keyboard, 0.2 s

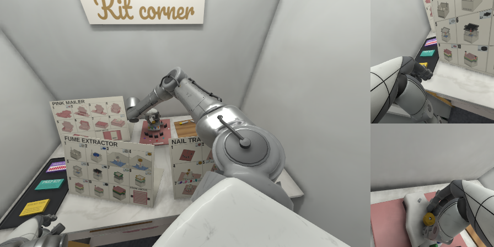R -233 596 694, 0 100 1, 70 -1 72, 32, tips 15 26 134, 26 74 135, 7 74 135, -11 44 69. L -410 527 58, 0 100 0, 80 0 -61, 104, tips 9 10 133, 25 -112 135, 6 -113 135, -11 -113 131. Base. Head -53 41. Camera 660, 0 66 75, 100 0 0

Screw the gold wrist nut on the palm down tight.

R> r1 w1 q20 x1
